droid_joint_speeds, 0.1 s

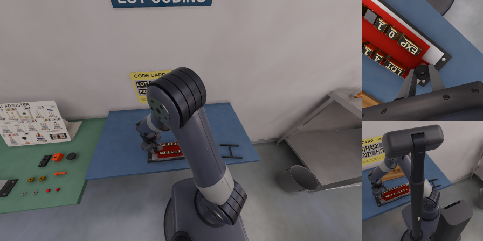R joints -42 38 101 0 41 168, 355 267 57, 0 0 -100, -81 58 0, 27. Torso joints 542. Base. Head -6 50. Camera 17 146 713, 63 -7 -77, -11 -99 0

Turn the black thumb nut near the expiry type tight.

[0.00, 0.00, 0.00, 0.00, 0.00, 0.01, 0.62, 0.000, 0.000, 0.000, 0.00, 0.00, 0.00]
